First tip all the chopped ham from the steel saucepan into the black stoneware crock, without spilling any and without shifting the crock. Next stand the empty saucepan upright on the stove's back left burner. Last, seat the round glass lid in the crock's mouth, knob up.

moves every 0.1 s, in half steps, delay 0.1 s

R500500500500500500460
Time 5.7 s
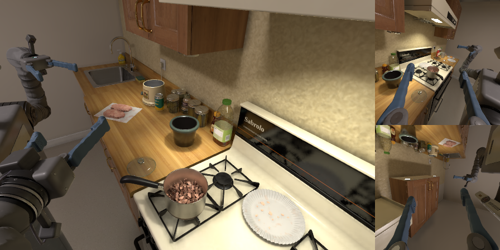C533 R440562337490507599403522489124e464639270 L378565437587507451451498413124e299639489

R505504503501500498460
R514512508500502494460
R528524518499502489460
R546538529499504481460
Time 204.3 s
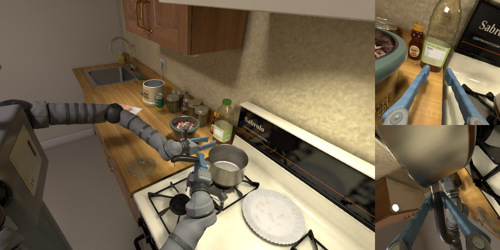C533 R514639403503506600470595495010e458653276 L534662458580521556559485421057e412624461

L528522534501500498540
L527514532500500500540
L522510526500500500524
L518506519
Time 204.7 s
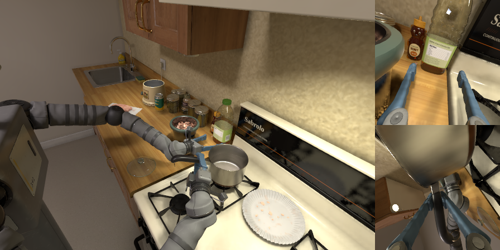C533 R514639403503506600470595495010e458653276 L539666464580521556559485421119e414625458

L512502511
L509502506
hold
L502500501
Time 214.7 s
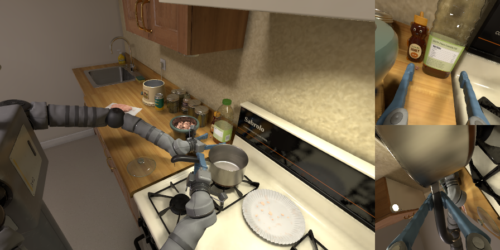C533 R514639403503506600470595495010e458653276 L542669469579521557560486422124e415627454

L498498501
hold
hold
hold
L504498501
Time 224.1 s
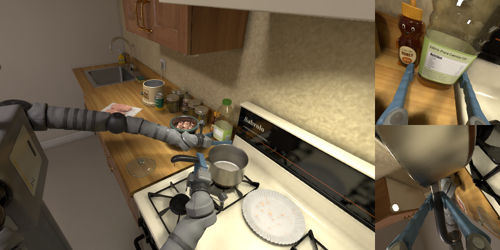C533 R514639403503506600470595495010e458653276 L552671476579531553559485421124e421625442

L500500492
L498500491
L498500491
L496500491
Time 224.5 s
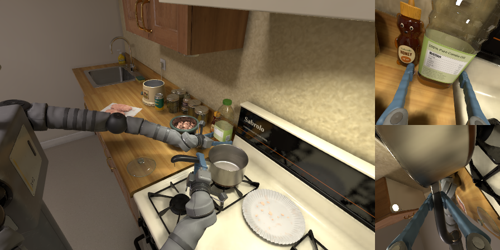C533 R514639403503506600470595495010e458653276 L552671475579531552559485420124e421625442

L494500490
L492500490
L492500490
L492500490
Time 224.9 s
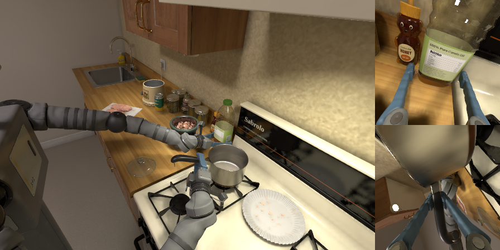C533 R514639403503506600470595495010e458653276 L551671473579531552559485420124e420625444

L492500490
L493500488
L493500488
L493500488
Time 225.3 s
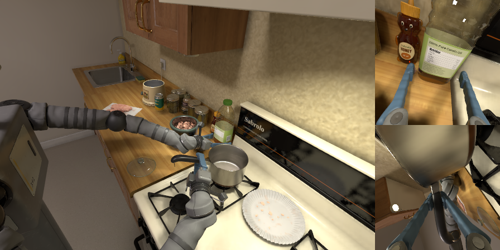C533 R514639403503506600470595495010e458653276 L550671472579531552559485420124e419625446

L491500487
L491500487
L491500487
L493500488
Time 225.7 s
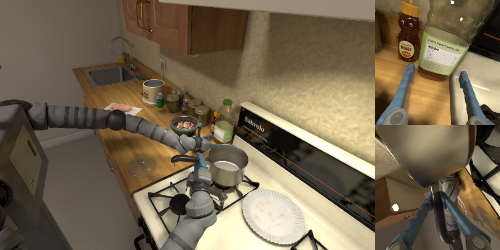C533 R514639403503506600470595495010e458653276 L549671470579531552559485420124e419625447

L493500488
L492500490
L494500490
L496500493
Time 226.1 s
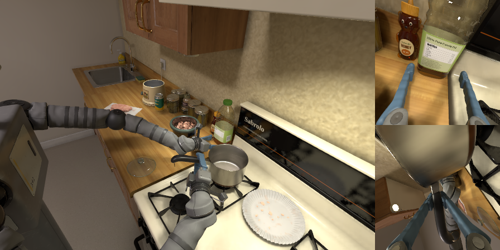C533 R514639403503506600470595495010e458653276 L548671468579531552559485420124e418625449

hold
hold
hold
hold
hold
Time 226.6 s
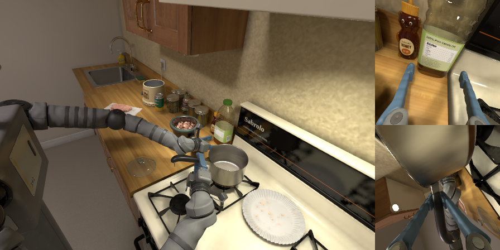C533 R514639403503506600470595495010e458653276 L548671467579531552559485420124e418625449

L499498498
L495496497
L491494496500498500500
L488492497
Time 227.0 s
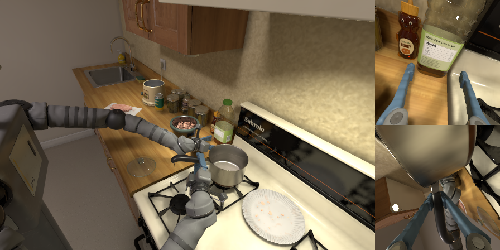C533 R514639403503506600470595495010e458653276 L547671467579531552559485420124e417625450

L486492498502498499500
L485492502502496499500
L484494504505496497500
L484494506505494497500
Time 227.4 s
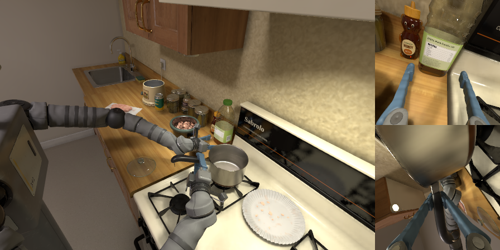C533 R514639403503506600470595495010e458653276 L545669467579530554560485421124e416625452

L484494506505494497500
L483494508505494495500
L486496507
L490496506505496497500
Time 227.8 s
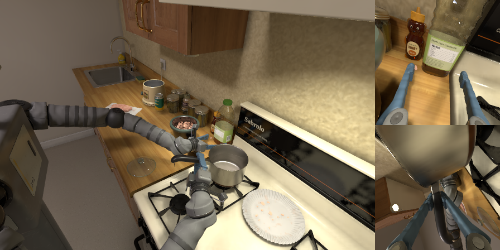C533 R514639403503506600470595495010e458653276 L543669467577528557562486422124e416626453

hold
hold
L498500499500500500500
hold
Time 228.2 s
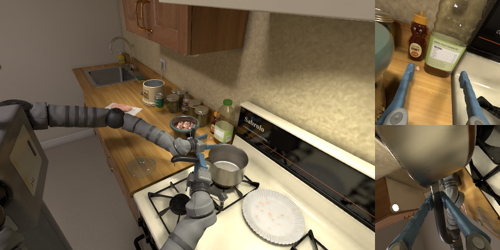C533 R514639403503506600470595495010e458653276 L542668468577526558563487423124e415627454

hold
hold
L504498501
L509498504
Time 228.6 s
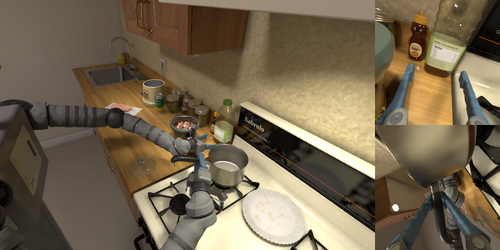C533 R514639403503506600470595495010e458653276 L542668468577526558563487423124e415627454

L514498508501502498500
L520496511501504498500
L521496514
L523496514501504498500
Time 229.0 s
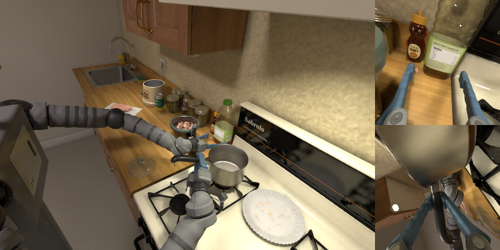C533 R514639403503506600470595495010e458653276 L544668469578526557562487422124e416626453

L523498514
L523500516501502498500
L521500516
L521500516
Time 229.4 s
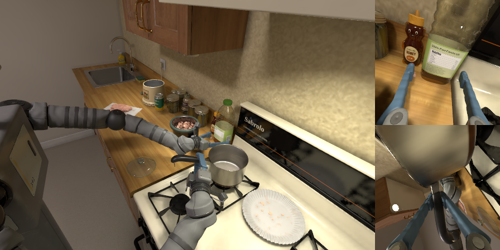C533 R514639403503506600470595495010e458653276 L548668472579525556561486422124e418626449

L517500515498500499500
L515502512498500501500
L510502509495500503500
L507504506492500506500
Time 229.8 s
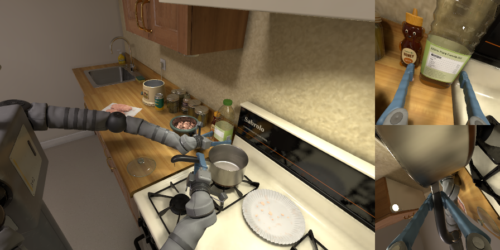C533 R514639403503506600470595495010e458653276 L550668474579525556560486422124e419626445

L503504503490498508500
L501506502488498507500
L501506502490498508500
L501508502490500506500
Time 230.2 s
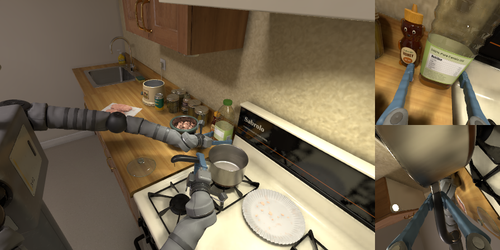C533 R514639403503506600470595495010e458653276 L551669475577532555562484423124e421625442

L502508501493500504500
hold
L500506500
hold
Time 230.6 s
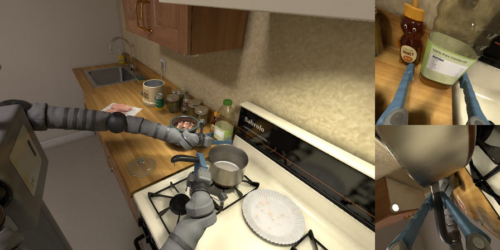C533 R514639403503506600470595495010e458653276 L551670475577535554562482424124e421625441

hold
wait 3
L499500498
L497500495
L494500492
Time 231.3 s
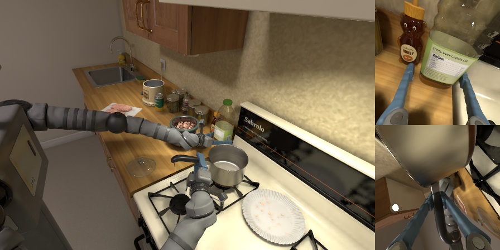C533 R514639403503506600470595495010e458653276 L551670475576535554562482424124e421625441

L492500490
L491500487
L491500487
L491500487
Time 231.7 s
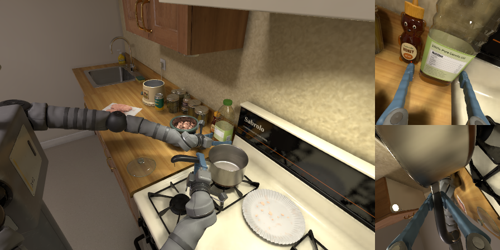C533 R514639403503506600470595495010e458653276 L550670473577535554562482424124e420625444

L491500485
L490500485
L490500485
L490498485
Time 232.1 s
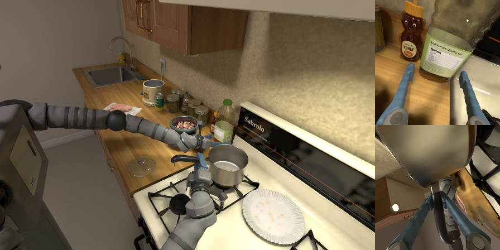C533 R514639403503506600470595495010e458653276 L549671471577535554562482424124e419625446

L492498481e497494510
L492498481498498499500
L492498483496498499500
L492498483495498497500
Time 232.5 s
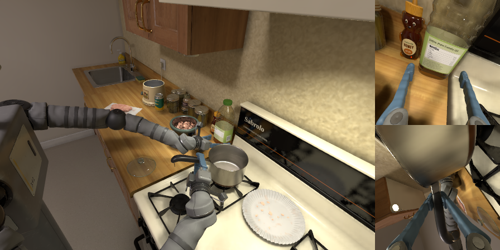C533 R514639403503506600470595495010e458653276 L547670468576535554562482424124e419625448

L494496484495498497500
L494496482
L497498481
L497500481498498499500
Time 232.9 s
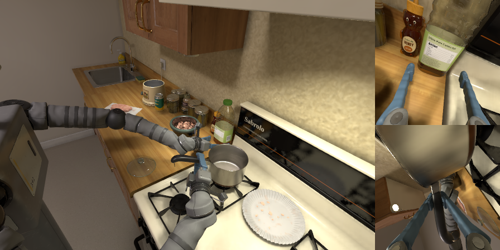C533 R514639403503506600470595495010e458653276 L546670465576535554563479425124e418625449

L497500481
L498500483
L497500489
L498500493
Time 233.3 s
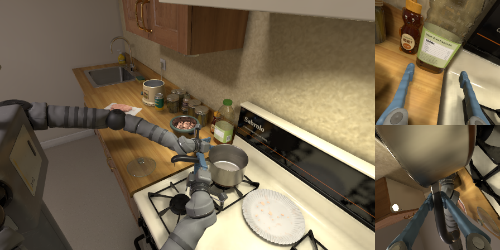C533 R514639403503506600470595495010e458653276 L546670463576536554563479426124e418625448

hold
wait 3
L500498500
L500496500
L498494499
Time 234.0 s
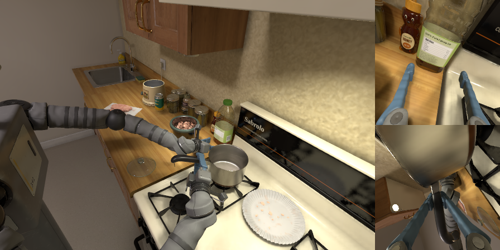C533 R514639403503506600470595495010e458653276 L546670462576536554563479426124e418625448

L496490499
L494488498
L493488502502500499500
L492490506506498500500
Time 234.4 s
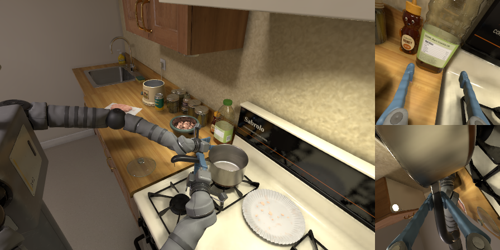C533 R514639403503506600470595495010e458653276 L545668462576535554563479426124e418625449

L489494510508496500500
L488496513508496500500
L486498515508496500500
L488498515508496500500
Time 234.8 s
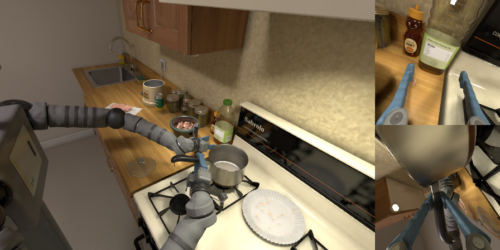C533 R514639403503506600470595495010e458653276 L544667464575533557565482426124e417625451

L491498512
L494498509506498502500
L495500505504498501500
hold
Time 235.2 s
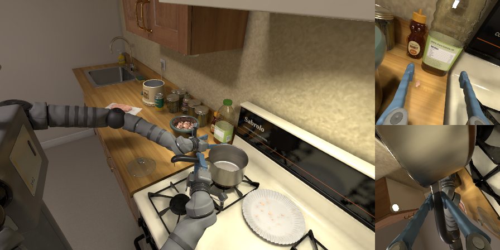C533 R514639403503506600470595495010e458653276 L542667466574531559566485426124e417625451

hold
hold
L498498499500500500460
L496496499500498500460
L489496501499496502460
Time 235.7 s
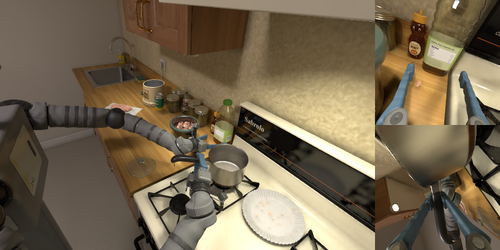C533 R514639403503506600470595495010e458653276 L542667465574531560566485426124e417625451

L482498504500492506500
L475504510503486511460
L471508515505480514460
L472514521504478516460
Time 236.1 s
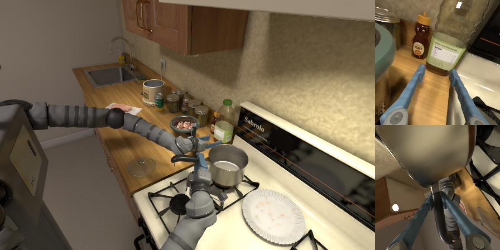C533 R514639403503506600470595495010e458653276 L539667466570533563570488430061e417625452

L472516528504476516476
L475518531504478516500
L481518526505480514500
L484516521504486509500
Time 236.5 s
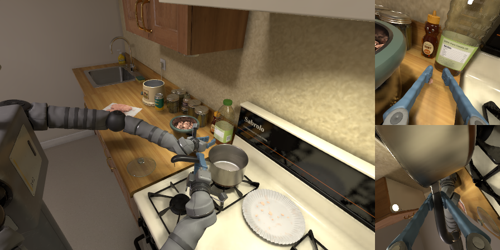C533 R514639403503506600470595495010e458653276 L535670471559537572579496438026e418626447

L490516514502490507500
L494516509
L497514503
L498512499
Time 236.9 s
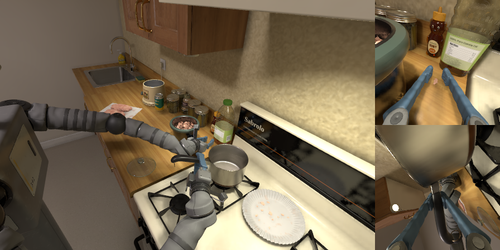C533 R514639403503506600470595495010e458653276 L534672473553538576582499443026e420627443

L500508500
hold
L500502500
hold
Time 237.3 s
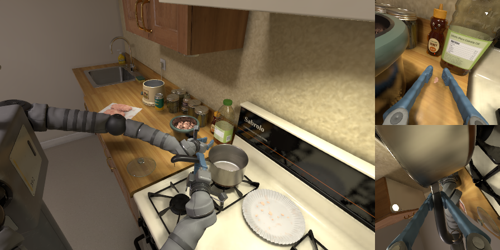C533 R514639403503506600470595495010e458653276 L533673473553538576582500443026e420628441

hold
L500502500500500500480
hold
hold
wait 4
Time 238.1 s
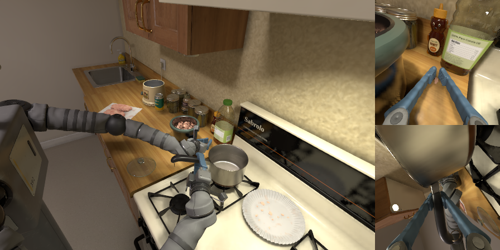C533 R514639403503506600470595495010e458653276 L533674473553538576582500443003e420628441

hold
L499500498
L497498495
L496498493
L493498488500502500500
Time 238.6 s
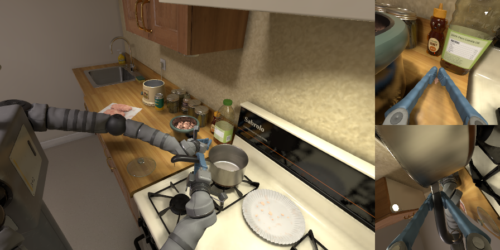C533 R514639403503506600470595495010e458653276 L533674472553538576582500443003e420628442

L490498485
L488500482e495498517
L487500480500502500500
L487498478
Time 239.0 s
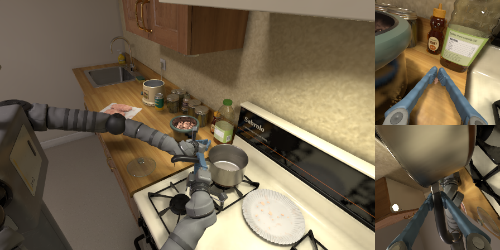C533 R514639403503506600470595495010e458653276 L532673470554538575582500442003e419628444

L486500474498504501500
L482500473498506501500
L479500470495508503500
L478500465495508505500
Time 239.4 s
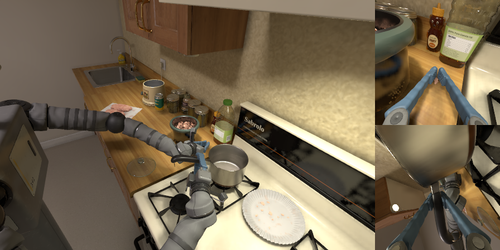C533 R514639403503506600470595495010e458653276 L529673466555539574580500440003e418628447

L475500462492510506500
L473500460492512508500
L467500460489516510500
L464500457489518512500
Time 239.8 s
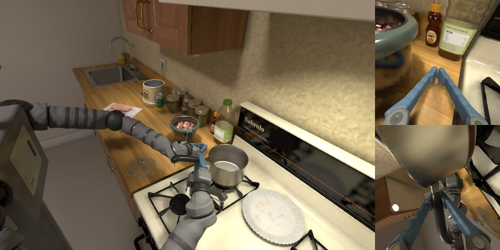C533 R514639403503506600470595495010e458653276 L526673460558544569576500436003e415629452

L460502456486522513500
L456502455486524513500e469490556
L453502457486524513500
L451500460488524513500
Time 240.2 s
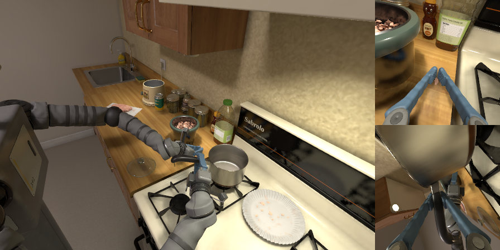C533 R514639403503506600470595495010e458653276 L519674453562552558568500427003e411628461

L450500462488524515500
L450500464490526516500
L447500465490526516500
L444502469490526516500
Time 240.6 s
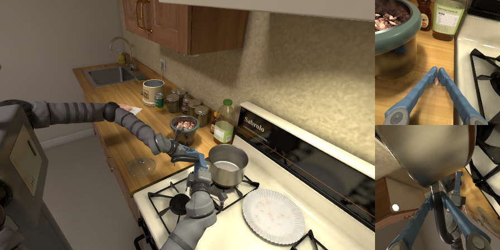C533 R514639403503506600470595495010e458653276 L511674447565560546558500418003e405627469

L444502471490524516500
L441502474490524516500
L443502475492524516500
L442502476492522516500
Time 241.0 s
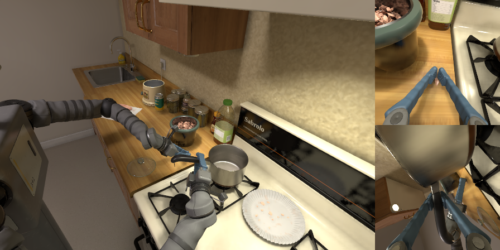C533 R514639403503506600470595495010e458653276 L503674443565568534546500411002e399625476

L443502479494520515500
L445500481494518515500
L448500484495516513500
L452500485495514513500
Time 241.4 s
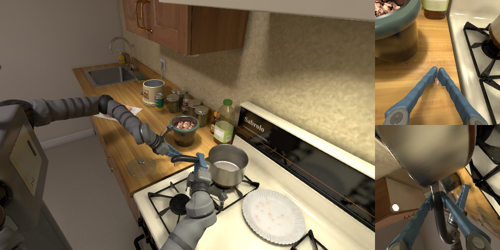C533 R514639403503506600470595495010e458653276 L494674439563574524536500407002e394623482

L457502489495512511500
L467502491496508509500
L478502496498506508500
L486500496
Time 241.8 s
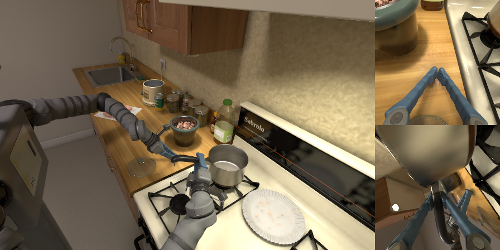C533 R514639403503506600470595495010e458653276 L487675438560578518530499405002e390621486

hold
hold
hold
hold
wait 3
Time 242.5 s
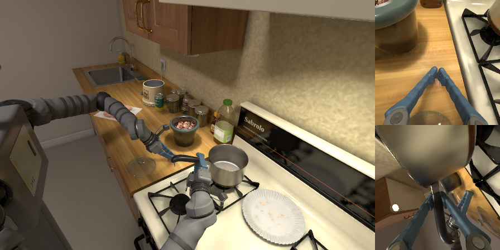C533 R514639403503506600470595495010e458653276 L486674437559579518529500404002e390621486

hold
hold
hold
hold
hold
L500500500
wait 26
L500500500500500500526
hold
hold
hold
hold
hold
